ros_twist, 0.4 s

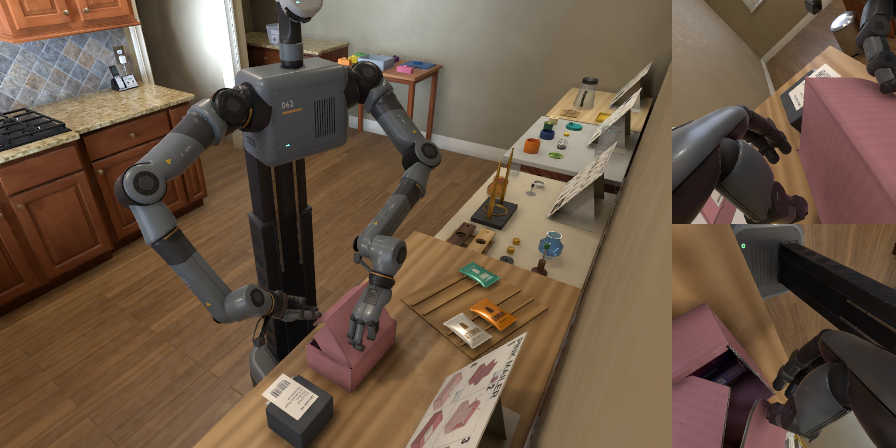R 395 -180 148, 40 87 -30, -78 14 -61, 15, tips 18 31 124, 25 62 125, 6 63 125, -13 41 66. L 536 -120 150, 7 -1 -100, -40 92 -4, 50, tips 17 -14 124, 27 -80 125, 6 -80 125, -13 -40 66. Base. Camera 1125 -606 971, -69 48 -54, 58 82 -2

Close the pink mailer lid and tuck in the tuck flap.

right_twist: {linear: {x: 0.000, y: 0.001, z: 0.001}, angular: {x: 0.00, y: 0.00, z: 0.00}}
right_gripper: {position: 0.016}
right_thumb: {thumb_x: -0.002, thumb_y: -0.001, thumb_z: 0.000}
right_index: {index_x: 0.000, index_y: 0.000, index_z: 0.000}
right_middle: {middle_x: 0.000, middle_y: 0.000, middle_z: 0.000}
right_ring: {ring_x: 0.000, ring_y: 0.000, ring_z: 0.000}
left_twist: {linear: {x: -0.111, y: -0.003, z: 0.059}, angular: {x: -0.02, y: 0.05, z: 0.00}}
left_gripper: {position: 0.050}
left_thumb: {thumb_x: 0.000, thumb_y: 0.000, thumb_z: 0.000}
left_index: {index_x: 0.000, index_y: 0.000, index_z: 0.000}
left_middle: {middle_x: 0.000, middle_y: 0.000, middle_z: 0.000}
left_ring: {ring_x: 0.000, ring_y: 0.000, ring_z: 0.000}
cmd_vel: {linear: {x: 0.000, y: 0.000}, angular: {z: 0.000}}
